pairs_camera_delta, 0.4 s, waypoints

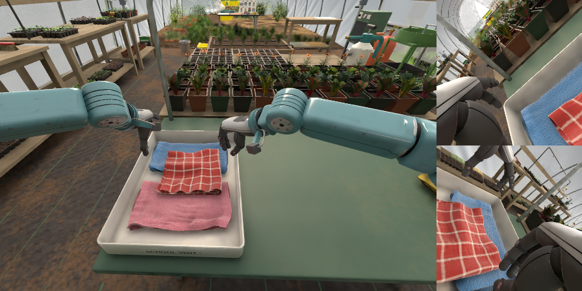R 34 11 545, -10 67 73, -67 -59 45, 12, tips 15 33 124, 21 61 125, 5 61 125. L -205 -14 558, -3 69 72, 4 72 -69, 96, tips 11 -5 126, 26 -139 103, 4 -112 125. Base. Head 0 40. Camera 449, 0 -77 -64

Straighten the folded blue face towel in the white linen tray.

R: position x=-4 y=+7 z=+4 rotation rx=+2.8 ry=+10.5 rz=+10.5 grip=-1 thumb thumb_x=+0 thumb_y=+0 thumb_z=+0 index index_x=+0 index_y=+0 index_z=+0 middle middle_x=+0 middle_y=+0 middle_z=+0 | L: position x=+0 y=+0 z=+0 rotation rx=+0.4 ry=-0.1 rz=-0.1 thumb thumb_x=+0 thumb_y=+0 thumb_z=+0 index index_x=+0 index_y=+0 index_z=+0 | base forward=+0 left=+0 turn_left=+0.0
